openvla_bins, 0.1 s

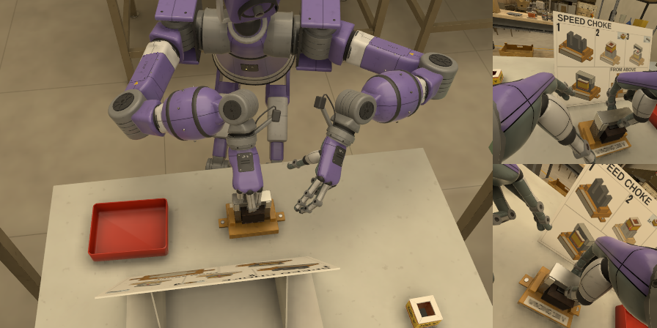R 13 77 1127, 0 59 80, 13 80 -59, 21, tips 15 29 124, 18 65 125, 8 65 124, -10 42 56. L 114 51 1119, -67 51 55, -13 -80 59, 96, tips 15 12 123, 23 -106 124, 6 -106 125, -10 -40 67. Base. Camera 1056, 0 -60 -80

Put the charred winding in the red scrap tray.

126 125 123 127 129 128 16 127 125 131 129 131 130 128 129 130 128 129 127 127 128 128 128 128 128 250 128 125 128 128 133 128 128 132 128 128 128 128 128 128 128
